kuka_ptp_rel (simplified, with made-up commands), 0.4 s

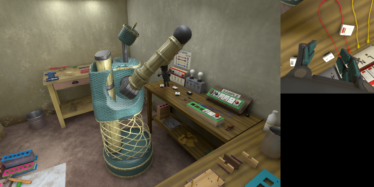R joints 138 8 63 131 -84 -41 -41, 464 177 833, 26 24 -94, 31 90 32, 72. Torso joints 426. Base. Camera 87 -1261 1444, 5 89 -44, 100 -8 -4

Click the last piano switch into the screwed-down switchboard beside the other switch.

PTP_REL {A1 -7.42, A2 -9.52, A3 8.19, A4 -14.15, A5 21.04, A6 -15.32, A7 -20.50}
